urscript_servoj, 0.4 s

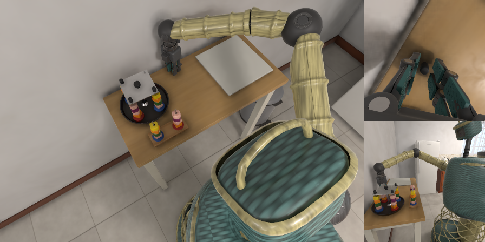R joints 113 13 65 86 -65 -74 -63, 779 100 27, -1 -1 -100, -79 -61 1, 26. Torso joints 466. Base. Camera 50 148 905, 44 -3 -90, -19 -98 -6
servoj([1.9700, 0.2218, 1.1357, 1.4958, -1.1347, -1.2937, -1.1046])
rq_move(195)
set_torso([0.466])
set_base([0.000, 0.000, 0.0000])

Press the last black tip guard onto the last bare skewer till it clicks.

servoj([1.9578, 0.2233, 1.1399, 1.4988, -1.1490, -1.2900, -1.0979])
set_torso([0.467])
set_base([0.000, 0.000, -0.0003])
